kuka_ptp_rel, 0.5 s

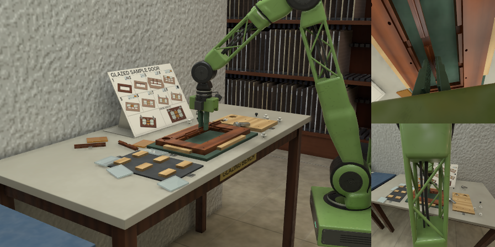R joints 6 14 121 0 45 -72, 627 -59 33, 0 -1 -100, -92 40 -1, 13. Torso joints 359. Base. Camera 364 1616 497, 19 -95 -25, -98 -20 0

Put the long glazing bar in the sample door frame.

PTP_REL {A1 -0.23, A2 -0.05, A3 1.23, A4 -0.01, A5 -1.21, A6 0.24}
GRIP(8.8)
